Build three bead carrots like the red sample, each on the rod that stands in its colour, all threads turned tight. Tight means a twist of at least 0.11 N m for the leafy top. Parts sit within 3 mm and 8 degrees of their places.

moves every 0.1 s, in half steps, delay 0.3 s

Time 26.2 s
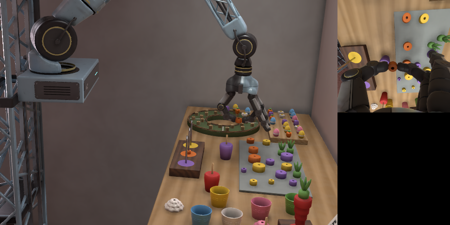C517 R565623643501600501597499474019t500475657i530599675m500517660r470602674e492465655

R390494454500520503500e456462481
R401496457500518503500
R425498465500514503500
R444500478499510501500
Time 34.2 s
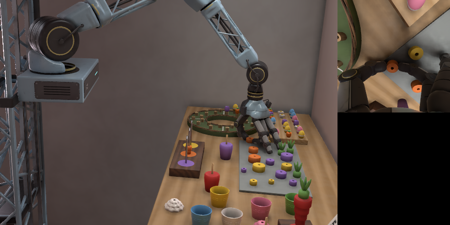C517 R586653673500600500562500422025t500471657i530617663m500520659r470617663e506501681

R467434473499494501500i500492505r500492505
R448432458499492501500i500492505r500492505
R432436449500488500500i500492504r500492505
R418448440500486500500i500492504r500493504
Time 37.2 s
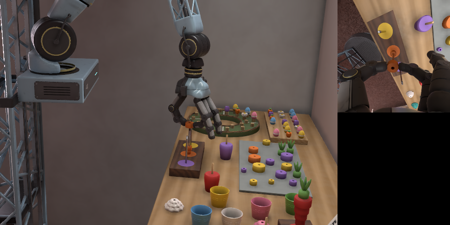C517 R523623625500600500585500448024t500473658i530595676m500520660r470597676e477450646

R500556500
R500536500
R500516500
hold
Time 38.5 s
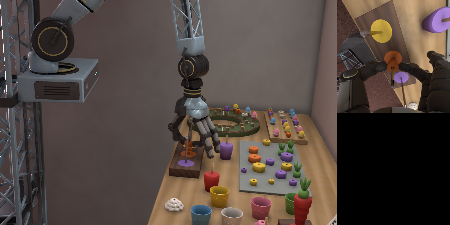C517 R523640625500600500585500448027t500472658i530595676m500522661r470597676e492461640

R503458500500496500500t500491500i500516492m500511499r500515491
R511438503500486500500t500490504i500520489m500512501r500516490
R522428509500474500500t500490510i500516490m500512507r500516490
R542432516500454500500t500490513i500514490m500510511r500514489
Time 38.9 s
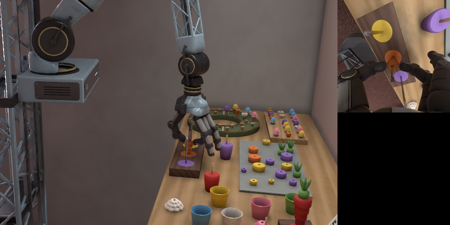C517 R523637625500600500586500448033t500468658i530597674m500525660r470599675e490459640

R557446521500436500500t500494509i500510492m500507509r500511492e476482509
R574468525500418500500t500497504i500507494r500507494e503500500
R584486529500408500500t500499500i500504497e523514490
R589502532500402500500t500498500r500502498
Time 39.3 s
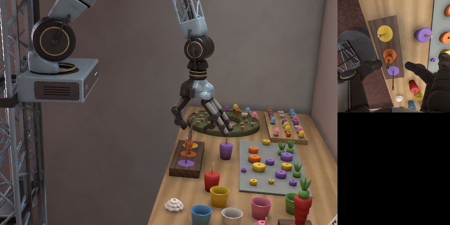C517 R529624627500600500595500470061t500456668i530619662m500540668r470619662e480452644

R590510534500400500500t500501498
R589518532500400500500t500504497
R589522532501400499500t500503498
R588526531501400499500
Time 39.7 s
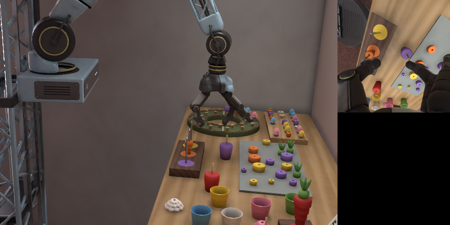C517 R546621633500600500594500535066t500453671i530625657m500542671r470624657e483454642

R586528532501400499500
R585534531501402499500
R581542529501406499500
R568548524501414499500e555564474
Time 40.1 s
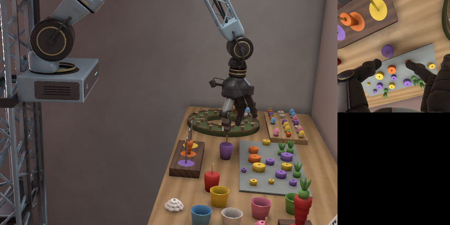C517 R564626640499600499547501588063t500456669i530625657m500542671r470625657e494462636

R556550522501426499500e546560479
R539544516503446497500e536550483
R527536508501464499500
R513522502500482497500
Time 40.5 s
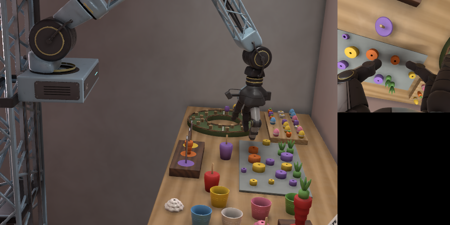C517 R580635645499600499484501599062t500456669i530625657m500542671r470625657e506475630

R504512502
R499504501501500499500
hold
R500500500500500500500
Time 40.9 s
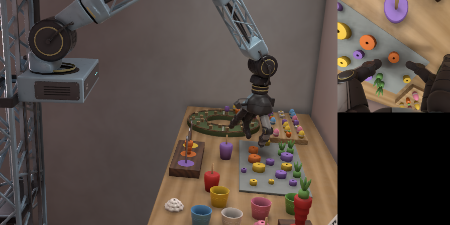C517 R585641647499600500462500593062t500456669i530625657m500542671r470625657e512484627

hold
hold
hold
R499512499t500501497m500498497
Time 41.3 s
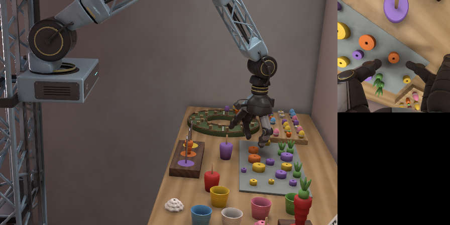C517 R585642647500600500462500593062t500456669i530625657m500542671r470625657e513484627

R496524498t500505493m500495493
R496538498t500505493m500495493
R497542497t500503494m500496492
R497540497t500501497m500496495
R499530499t500501498m500496497
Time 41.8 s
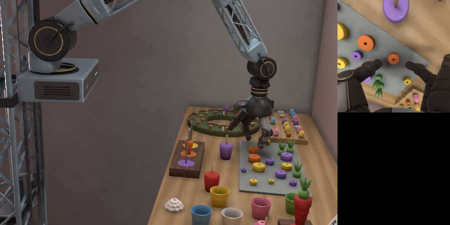C517 R584643647500600500462500593060t500457668i530625657m500541669r470625657e513485628

R500520500t500501497m500495499
R500510500t500502498
Rt500503499m500495500
Rt500504501m500495500
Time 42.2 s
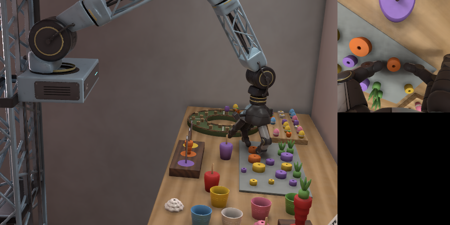C517 R584652647500600500462500593048t500462660i530625657m500534660r470625657e516490628

Rm500495500
Rm500495500
Rt500505500m500495500
Rt500506500m500495500
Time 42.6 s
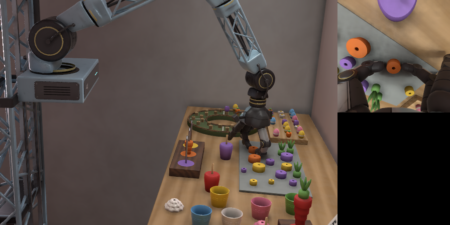C517 R584653647500600500462500593040t500465657i530625657m500528660r470625657e517491628

Rt500501499m500499499
Rt500502499i500498502m500496498r500498502
Rt500503498i500494505m500493496r500494505
R500498500t500504498i500493506m500491496r500493506
R500492500t500504498i500493506m500492497r500492506
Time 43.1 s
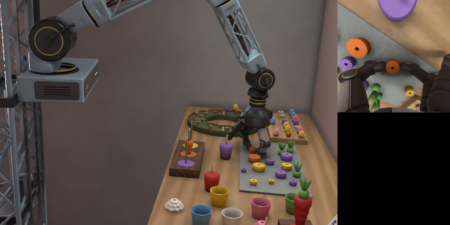C517 R584653647500600500462500593032t500469659i530625657m500524661r470625657e517491628

R499478499500504500500t500505498i500492506m500491497r500492506
R496462498500508500500i500492506r500492506
R487442495500522500500i500492506m500492497r500492505
R476430492500536500500i500492505r500492505
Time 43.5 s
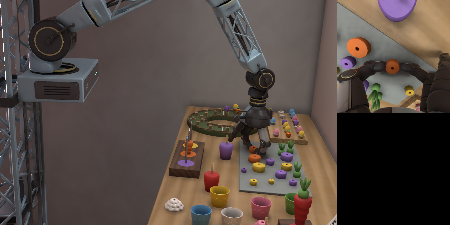C517 R584653647500600500462500593031t500469658i530619662m500523660r470619661e517491628

R464424487500556500500i500494504r500492505
R451428482500572500500i500498501r500492505
R440438479500584503500i500497502r500492504
R430450477500588503500r500492504
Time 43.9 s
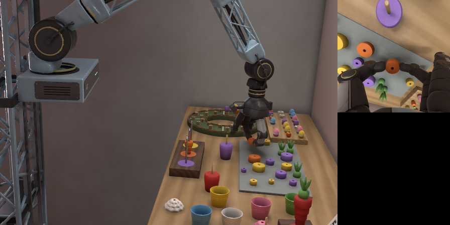C517 R581642646500600500476500597031t500469658i530609670m500523660r470608669e511482629

R423460475500590503500e445444537
R419466471499592501500
R418472472499592501500i500501499r500497501
R416476471499592501500
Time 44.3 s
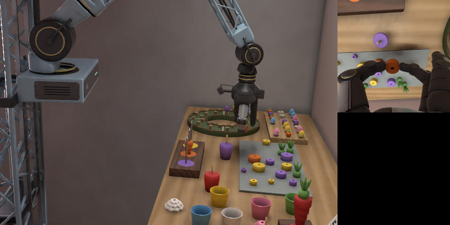C517 R570629642500600500531500595031t500469658i530605672m500523660r470599674e500468633

R417480468500592503500i500500499
R415482469500592503500i500498501
R415486469499592501500i500496502
R416488471499590501500i500495503
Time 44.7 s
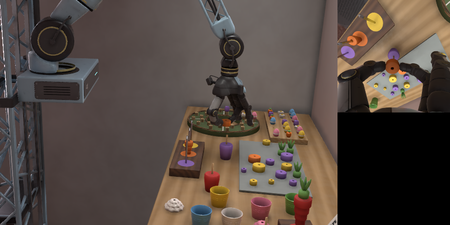C517 R553623636501600500583499556031t500469658i530604673m500523660r470594676e489458640

R421492472499584501500
R430496474500574503500
R446500479499558501500
R462500486500540500500
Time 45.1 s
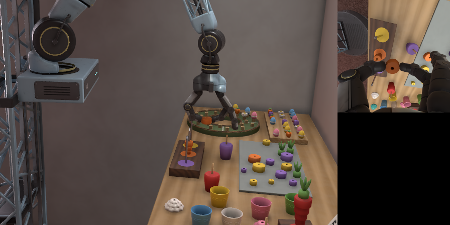C517 R536620630501600500600499494031t500469658i530601674m500523660r470594676e479451643

R478500493500522500500
R490500495499510501500
R496502498
hold
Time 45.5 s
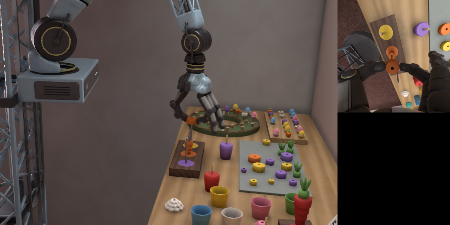C517 R524619626500600500588500452031t500469658i530598675m500523660r470594676e474448645

hold
hold
hold
R503502500
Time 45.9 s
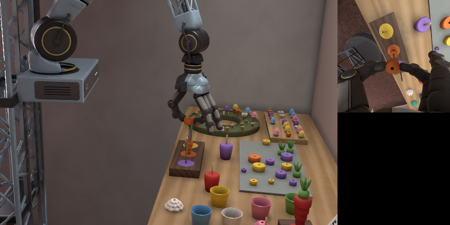C517 R523620626500600499585500448031t500469658i530598675m500523660r470594676e474447646

R503506500
R504512499e514508501
R503518497e520512498
R501528499e526516496
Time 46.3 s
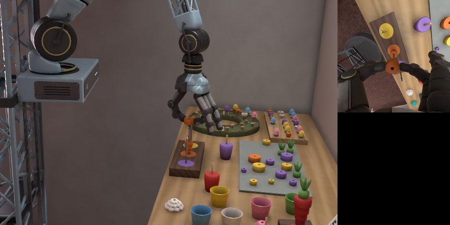C517 R523620625500600499586500448031t500469658i530598675m500523660r470594676e474448646

R500536500501500499500e532522490
R500548500
R500554500
R500546500
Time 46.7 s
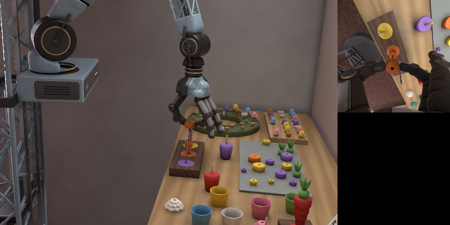C517 R523624625500600499586500448031t500469658i530598675m500523660r470594676e478450645

R500530500
R500514500
R500504500
hold
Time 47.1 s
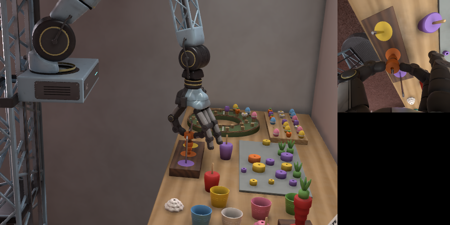C517 R523634625500600500586500449031t500469658i530598675m500523660r470594676e486456643

hold
hold
R500500500t500504499m500494498
R500502500t500501499m500498499
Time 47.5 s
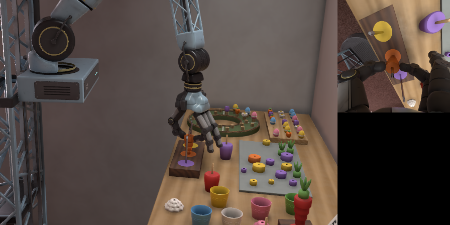C517 R523635625500600500586500448031t500469658i530598675m500523660r470594676e488457642

Rt500499500m500501500
hold
R500496500t500499500
R500492500t500499500m500501500
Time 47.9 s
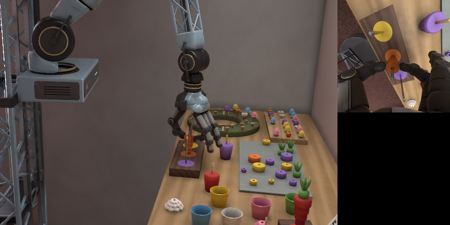C517 R523636625500600500586500448032t500469658i530598675m500524660r470594676e488457641

R500476500t500497500i500502499m500503500r500502499
R503458500500502500500t500493501i500510494m500510499r500512494
R511440501500510500500t500491507i500515491m500512503r500517491
R524434500500522500500t500490511i500515490m500512508r500521488
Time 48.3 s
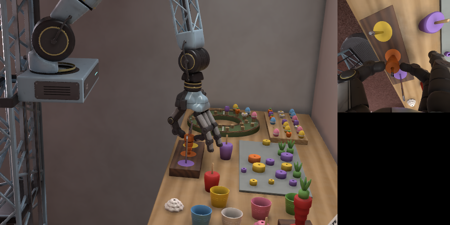C517 R523635625500600500586500448035t500467658i530598675m500525660r470594676e487457642

R545444499501542501500t500491515i500514490m500507511r500518488
R562462500500560503500t500493512i500512491m500505511r500513490
R581488499499578501500t500497506i500509492m500505508r500508494
R593506501499590501500t500498502
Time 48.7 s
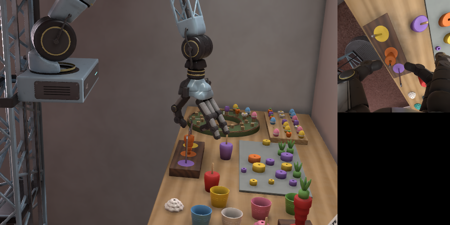C517 R527623625501600500580500440058t500457666i530613666m500538666r470614666e479451646

R596520499500598500500t500501499i500503497r500502498e553570570
R598524497499598499500t500502498r500501499e556578568
R593528499499596499500t500503498i500505496e555580561
R589530500499592499500t500501499i500505496e554582553
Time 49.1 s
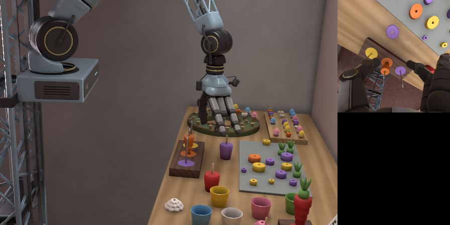C517 R543620625499600500534501406070t500451675i530620661m500544675r470624658e482456657

R586536500499592499500
R584540500499590499500i500501499
R578546499500586497500i500501499
R568552497500580497500
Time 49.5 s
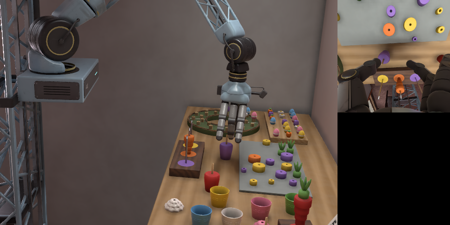C517 R562626625499600500468500405068t500453674i530624658m500545676r470624657e494473670

R552552498500566497500i500502498
R535544500499546499500
R518530499501526499500e515538508
R510516499501512499500e508520503
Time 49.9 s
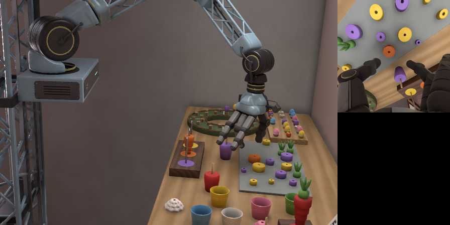C517 R577636624499600500420499440068t500453674i530623658m500545676r470625657e504491677

R503508497
hold
hold
hold
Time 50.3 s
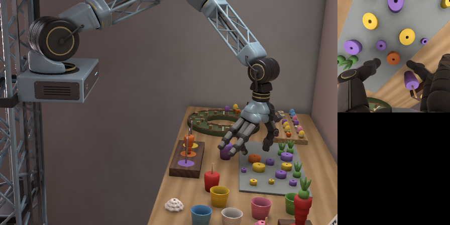C517 R581641625499600500411500454068t500453674i530623659m500545676r470625657e508501679

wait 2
R500512500t500503495i500502498m500497495
R500524500t500505493m500495493
R500536500t500505492m500496492
R500540500t500504493m500496493
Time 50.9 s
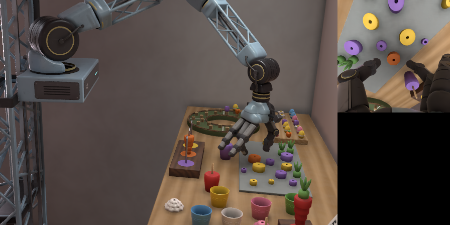C517 R581642624500600500411500454068t500453674i530623659m500545675r470625657e508501678

R499538501t500503495m500496493
R500530500t500502496m500495493
R500518500t500501497m500496496
R500512500t500501497m500496498
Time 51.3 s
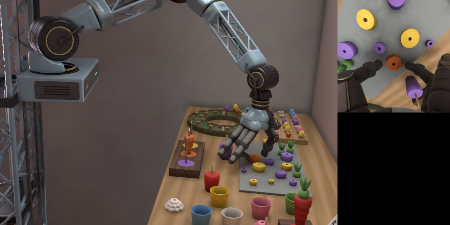C517 R581649624500600500411500454055t500460665i530622660m500538666r470625657e510505678

Rt500502496m500496499
Rt500503498m500495500
Rt500503499m500495500
Rt500503500m500495500
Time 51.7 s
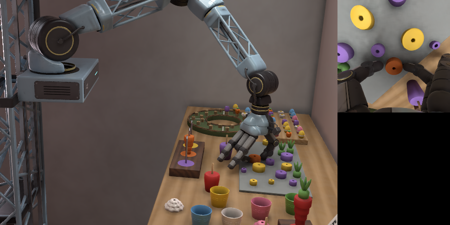C517 R582653625500600500411500454047t500462659i530622660m500533661r470625657e512507677

Rt500503500m500495499
Rt500499501m500498499r500499501
Rt500501500i500500499m500495497r500495504
Rt500503499i500495504m500492496r500493506
Ri500492506m500493497r500492506
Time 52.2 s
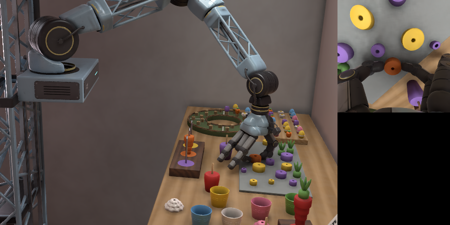C517 R582653625500600500411500454039t500465658i530622660m500528661r470625657e512508677

Rt500504498i500493505m500494498r500492506
Ri500496503r500492506
R499496499i500499500r500492505
R499492499t500506498i500501499m500492498r500492505
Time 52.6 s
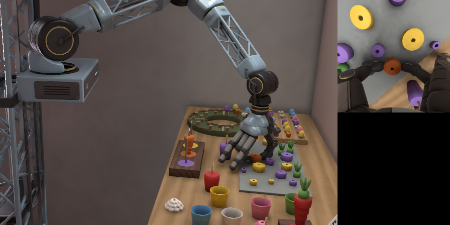C517 R582653625500600500411500454038t500465658i530616664m500526659r470619661e512507677

R497478500500498500500i500501499r500492505
R493462501500492500500r500492505
R484444501500480500500r500492505e474454507
R473432500500466500500r500492504
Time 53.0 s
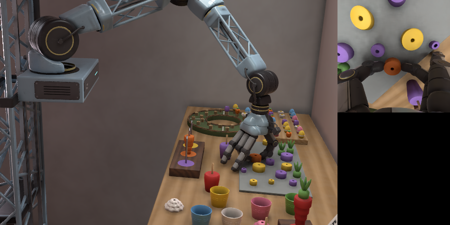C517 R581652624500600500411500454038t500465657i530605672m500526659r470608669e512507677

R455430501500448500500
R441432500500432500500
R426444500500420500500r500497501
R419454501499414501500
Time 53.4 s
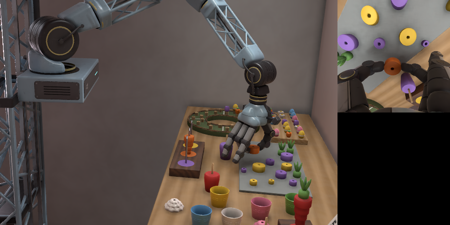C517 R578642625500600500418500443037t500466657i530603673m500526660r470599674e507498678

R414460500499410501500e448414464
R411460500500408503500e447416459
R409462502501408501500e444418451
R411466500501408501500
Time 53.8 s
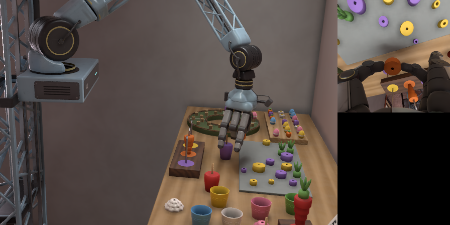C517 R564630625501600500459500409037t500466657i530603673m500526660r470595676e497479672

R408470500500408503500
R408474500499408501500
R414482500499416501500
R424488499501426501500
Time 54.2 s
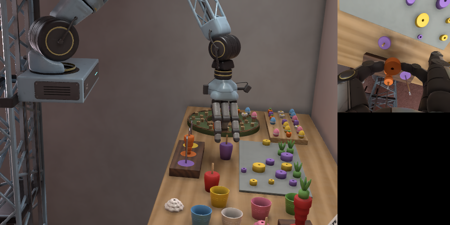C517 R546623625501600500522500403037t500466657i530603673m500526660r470594676e486462662

R441496500500444503500
R459502500500460503500
R476506500500478503500
R490504501501490501500
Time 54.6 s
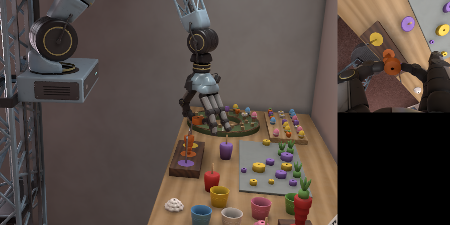C517 R529619625501600500574499432037t500466657i530603673m500526660r470594676e475450650

R497502500
hold
hold
hold
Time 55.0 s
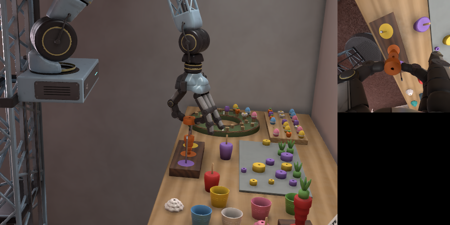C517 R523619625500600500586500448037t500466657i530603673m500526660r470594676e473448647

hold
R500504500
R501508499
R503516497
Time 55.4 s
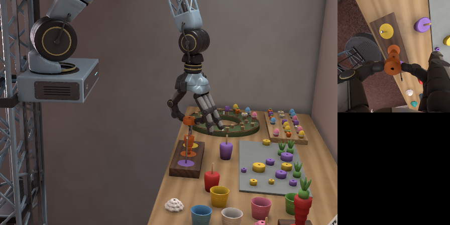C517 R523620625500600500586500448037t500466657i530603673m500526660r470594676e473448646

R503522497
R501532499
R501538499
R500536500
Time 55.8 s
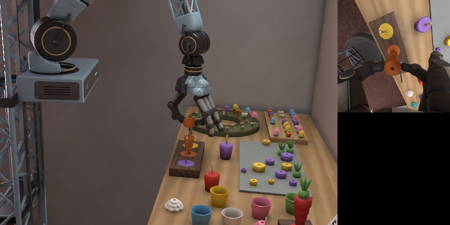C517 R523622625500600500586500448037t500466657i530603673m500526660r470594676e475449646

R500528500
R500516500
R500506500
hold
